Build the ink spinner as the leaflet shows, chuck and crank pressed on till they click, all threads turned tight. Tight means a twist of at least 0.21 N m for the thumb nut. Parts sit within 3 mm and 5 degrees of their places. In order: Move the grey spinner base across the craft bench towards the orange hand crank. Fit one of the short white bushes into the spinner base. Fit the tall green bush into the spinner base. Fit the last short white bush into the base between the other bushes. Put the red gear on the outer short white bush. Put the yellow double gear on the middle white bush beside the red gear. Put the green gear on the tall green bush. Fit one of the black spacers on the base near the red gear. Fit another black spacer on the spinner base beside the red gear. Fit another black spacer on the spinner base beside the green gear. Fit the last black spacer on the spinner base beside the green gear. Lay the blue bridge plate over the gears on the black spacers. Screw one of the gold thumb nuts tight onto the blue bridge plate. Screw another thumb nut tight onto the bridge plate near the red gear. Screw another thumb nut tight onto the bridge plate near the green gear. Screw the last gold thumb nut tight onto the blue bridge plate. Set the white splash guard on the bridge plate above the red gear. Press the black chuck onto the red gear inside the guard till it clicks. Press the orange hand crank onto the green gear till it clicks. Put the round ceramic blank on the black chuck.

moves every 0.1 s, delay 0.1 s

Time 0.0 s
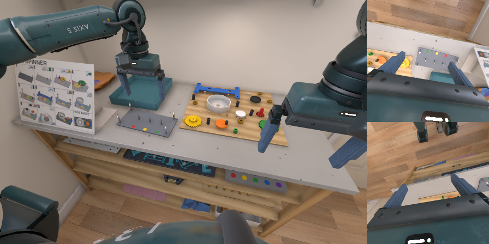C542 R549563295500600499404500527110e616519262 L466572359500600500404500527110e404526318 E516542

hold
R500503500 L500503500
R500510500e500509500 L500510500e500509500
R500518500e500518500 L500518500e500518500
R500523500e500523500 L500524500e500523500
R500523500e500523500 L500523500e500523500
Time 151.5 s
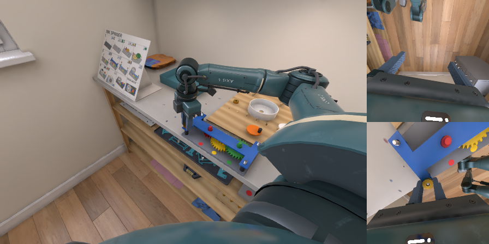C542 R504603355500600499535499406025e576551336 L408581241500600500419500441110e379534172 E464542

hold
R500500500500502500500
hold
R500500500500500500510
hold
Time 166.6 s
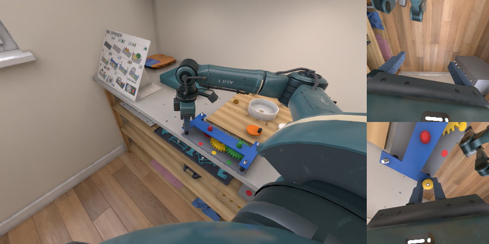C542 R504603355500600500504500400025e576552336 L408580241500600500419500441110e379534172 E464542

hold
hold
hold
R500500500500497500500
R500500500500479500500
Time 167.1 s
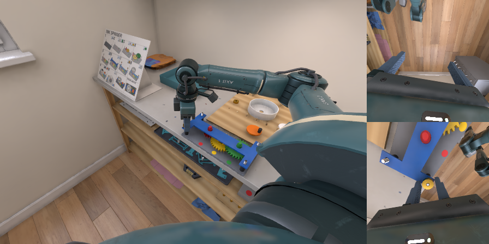C542 R504603355500600500505500400035e576552336 L408580241500600500419500441110e379534172 E464542

R500500500500458500500
R500500500500448500500
R500500500500446500500
R500500500500446500500e499495501
R500500500500445500500
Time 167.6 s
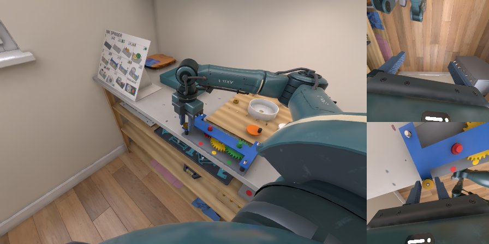C542 R504603355500600499580500440035e576551336 L408581241500600500419500441110e379534172 E464542

R500500500500446500500
R500500500500446500500
R500500500500445500500
R500500500500445500500
R500500500500446500500
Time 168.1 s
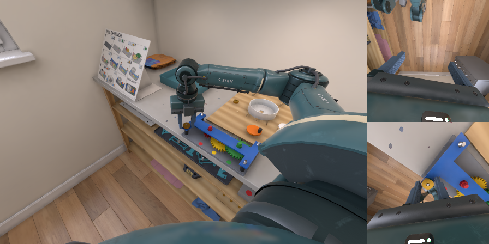C542 R504603355500600499597500524035e576551336 L408580241500600500419500441110e379534172 E464542

R500500500500446500500
R500500500500446500500
R500500500500445500500
R500500500500445500500e501496500
R500500500500446500500
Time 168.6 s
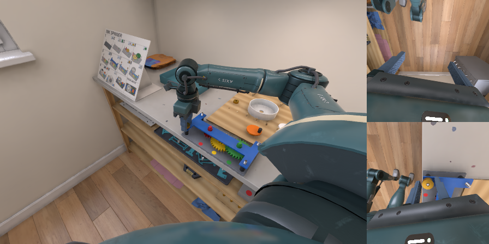C542 R504603355500600499534501594035e576551336 L408580241500600500419500441110e379534172 E464542

R500500500500446500500
R500500500500445500500
R500500500500445500500
R500500500500446500500
R500500500500446500500
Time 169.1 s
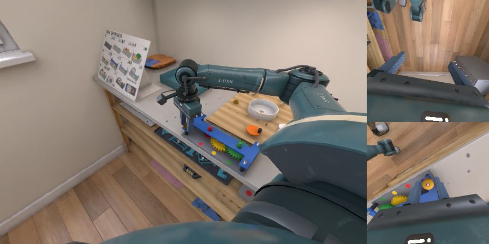C542 R502605357500600500434500575035e574552338 L405582243500600500419500441110e376535175 E464542

R500500500499446500500
R500500500499446500500
R500500501500445500500e499495501
R500500500500445500500
R501499500500446500500
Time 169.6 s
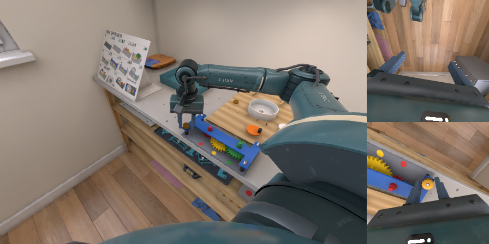C542 R502605357500600499400500496035e574551338 L405582243500600500419500441110e376535175 E464542

R501500500500446500500
R500500500500449500500
R500500500500467500500
R500500500500487500500
hold
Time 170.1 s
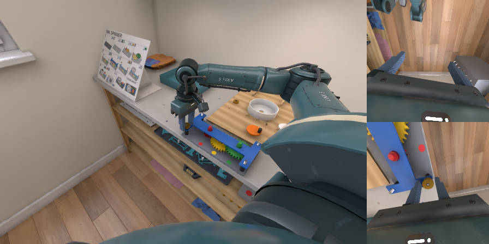C542 R504603355500600499432499427035e576549336 L408581241500600500419500441110e379534172 E464542

R500500500500500500479
hold
hold
R500500500
R500500500500504500500
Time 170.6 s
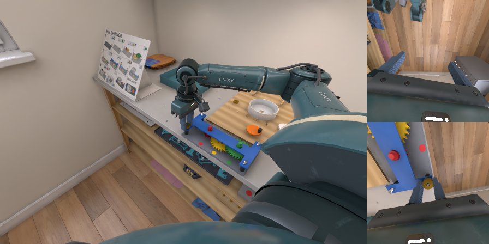C542 R504603355500600499433499426025e576549336 L408581241500600500419500441110e379534172 E464542

R500500500500523500500
R500500500500543500500
R500500500500553500500
R500500500500555500500
R500500500500556500500e501497500
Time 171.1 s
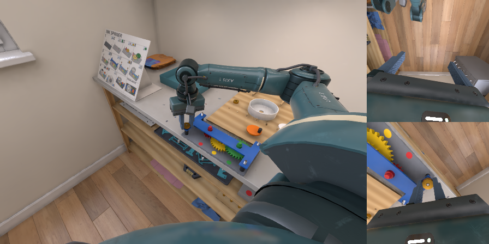C542 R504603355500600499402500478025e576549336 L408581241500600500419500441110e379534172 E464542

R500500500500556500500
R500500500500556500500
R500500500500555500500
R500500500500555500500
R500500500500556500500
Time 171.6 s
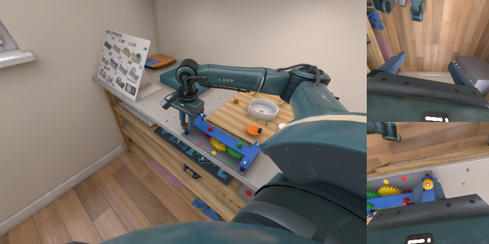C542 R504603355500600499436500577025e576550336 L408581241500600500419500441110e379534172 E464542

R500500500500556500500
R500500500500556500500
R500500500500555500500
R500500500500556500500e501498500
R500500500500556500500
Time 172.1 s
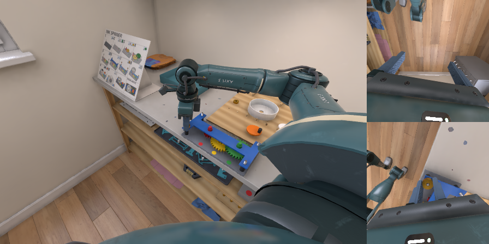C542 R504603355500600499531501595025e576550336 L408581241500600500419500441110e379534172 E464542

R500500500500555500500
R500500500500555500500
R500500500500556500500
R500500500500556500500
R500500500500556500500
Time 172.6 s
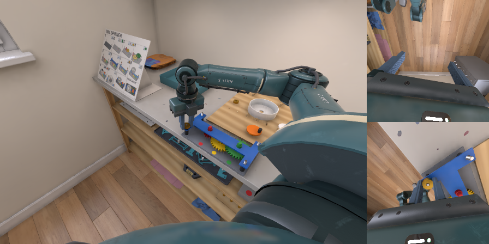C542 R504603355500600499594500535025e576551336 L408580241500600500419500441110e379534172 E464542

R500500500500556500500
R500500500500554500500e501497500
R500500500500546500500
R500500500500537500500
R500500500500527500500
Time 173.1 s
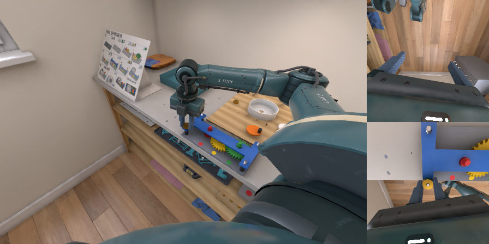C542 R502605357500600499582500443025e574553338 L405582243500600500419500441110e376535175 E464542

R500500500500520500500
R500500500500515500500
R500500500500511500500
hold
R500500500500500500500
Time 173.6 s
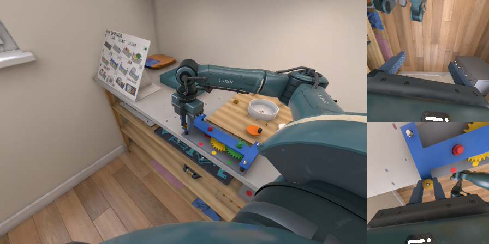C542 R502605357500600499568500427025e574553338 L405582243500600500419500441110e376535175 E464542

hold
hold
R500500500500499500500
hold
R500500500500499500510
R500500500500500500509
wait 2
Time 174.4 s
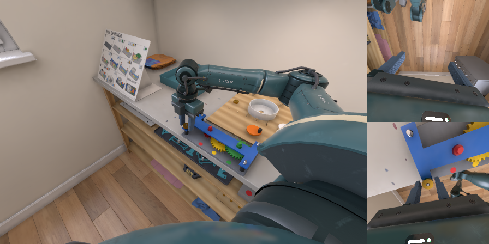C542 R502605357500600499568500427034e574553338 L405582243500600500419500441110e376535175 E464542

hold
hold
R505490504500495500500
R511481510500489500503
R525483522500478500500
R536491531500467500500
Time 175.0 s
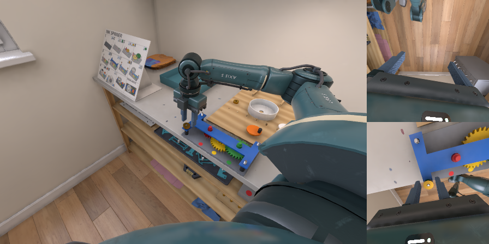C542 R507600361500600499580500440037e577551337 L405582243500600500419500441110e376535175 E464542

R544497538500460500500
R545499539500458500500
R545500539500458500500
R545500539501457500500
R545501539501457500500
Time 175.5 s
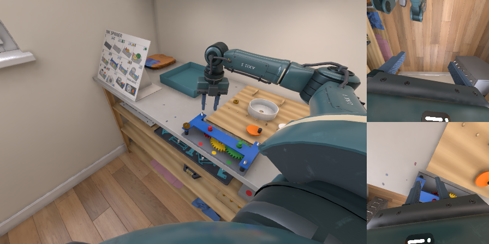C542 R527599380499600499600501501037e584549332 L405582243500600500419500441110e376535175 E464542

R545500539501458500500
R545500539500458500500
R545500539500457499500
R543500539501457499500
R541500537501459500500
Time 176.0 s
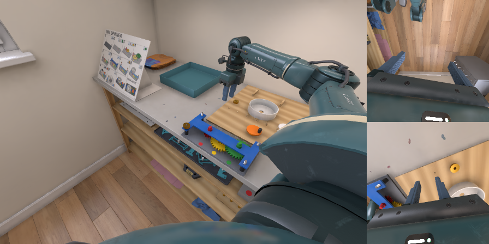C542 R551599400500600499572501569037e584548333 L405582243500600500419500441110e376535175 E464542

R534504530501467500500
R525506522501476500500
R513505513501486499500
hold
R499501501
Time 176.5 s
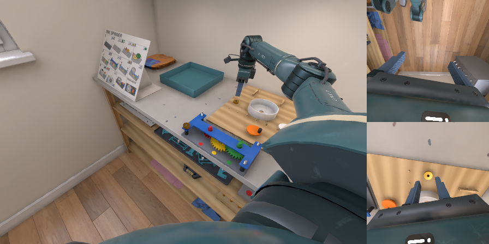C542 R565601412499600500535500594037e575548338 L405582243500600500419500441110e376535175 E464542

hold
hold
R500500500
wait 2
R500509500
R500518500
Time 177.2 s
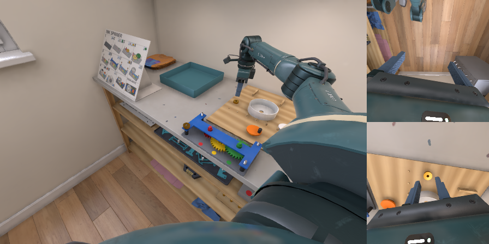C542 R565602412500600500535500594037e575549338 L405582243500600500419500441110e376535175 E464542

R501526500
R501527500
R501522499
R500514500
R500507500
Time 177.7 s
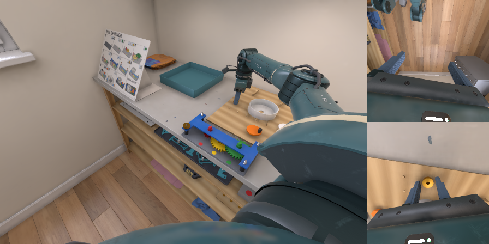C542 R565614412500600500535500594037e574553338 L405582243500600500419500441110e376535175 E464542

hold
hold
R500500500500500500476
hold
hold
hold
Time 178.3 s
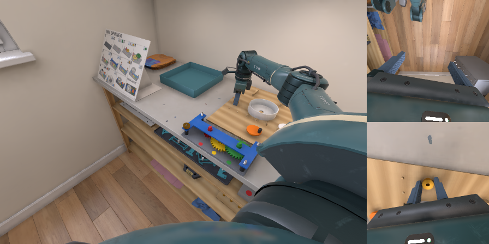C542 R565614412500600500535500594026e574553338 L405582243500600500419500441110e376535175 E464542

hold
hold
R499485499499499500500
R495470496499496500500
R481462486500486500500
R467465475500475500500
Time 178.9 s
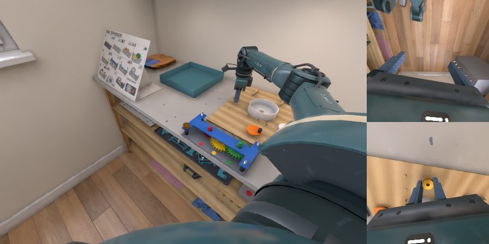C542 R566607409500600499532501595026e577550336 L408581241500600500419500441110e379534172 E464542

R456475466500467501500e523490487
R451487461499463501500
R448496459499461500500
R447500459499461500500
R447501459499461501500
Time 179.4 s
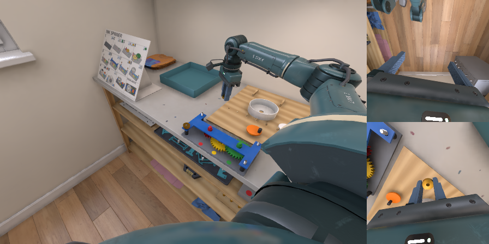C542 R544596392500600500476500597026e586546331 L408581241500600500419500441110e379534172 E464542

R449501461499462501500
R458503468499469501500
R470506477499478500500
R484506488500488500500
hold
